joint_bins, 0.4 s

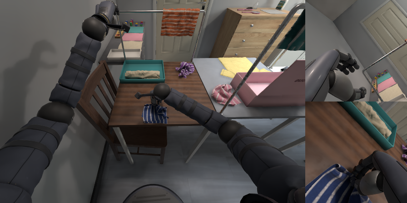R joints 49 19 -58 93 24 -82 51, 590 -47 803, -3 0 -100, 100 9 -3, 0, tips 16 44 122, 21 58 125, 4 56 125, -13 52 122, -27 54 110. L joints 67 13 -32 76 4 -43 32, 807 118 1186, 82 -10 -56, -56 6 -83, 45, tips 15 -17 124, 21 -77 125, 4 -77 125, -12 -78 122, -28 -79 109. Torso joints 637. Base. Head -4 48. Camera 129 -6 1347, 67 -5 -74, -7 -100 0

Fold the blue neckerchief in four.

138 118 132 98 139 134 113 0 128 128 128 128 128 128 128 128 128 128 128 128 128 128 128 128 128 128 128 128 128 128 119 128 128 128 128 128 128 128 128 128 128 128 128 128 128 128 128 128 128 128 128 128
